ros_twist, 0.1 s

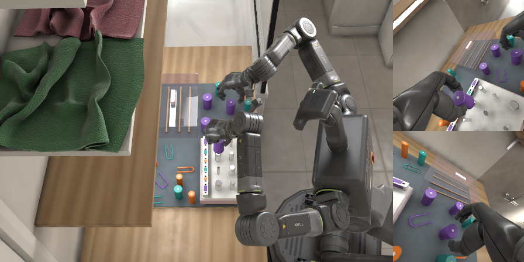R 515 -172 948, 0 0 -100, 99 -11 0, 49, tips 15 15 124, 24 79 126, 6 79 125, -10 40 66, -21 39 60. L 509 75 1030, 0 0 -100, -96 29 0, 29, tips 15 -25 124, 24 -69 126, 6 -69 125, -10 -43 56, -22 -42 51. Base. Camera 345 879 2328, 16 -53 -83, -97 -24 -3

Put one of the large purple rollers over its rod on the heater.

right_twist: {linear: {x: 0.000, y: 0.000, z: 0.000}, angular: {x: 0.00, y: 0.00, z: 0.00}}
right_gripper: {position: 0.050}
right_thumb: {thumb_x: 0.000, thumb_y: 0.000, thumb_z: 0.000}
right_index: {index_x: 0.000, index_y: 0.000, index_z: 0.000}
right_middle: {middle_x: 0.000, middle_y: 0.000, middle_z: 0.000}
right_ring: {ring_x: 0.000, ring_y: 0.000, ring_z: 0.000}
right_little: {little_x: 0.000, little_y: 0.000, little_z: 0.000}
left_twist: {linear: {x: 0.005, y: -0.002, z: -0.036}, angular: {x: 0.00, y: 0.00, z: 0.00}}
left_gripper: {position: 0.015}
left_thumb: {thumb_x: 0.000, thumb_y: 0.000, thumb_z: 0.000}
left_index: {index_x: 0.000, index_y: 0.000, index_z: 0.000}
left_middle: {middle_x: 0.000, middle_y: 0.000, middle_z: 0.000}
left_ring: {ring_x: 0.000, ring_y: 0.000, ring_z: 0.000}
left_little: {little_x: 0.000, little_y: 0.000, little_z: 0.000}
cmd_vel: {linear: {x: 0.000, y: 0.000}, angular: {z: 0.00}}
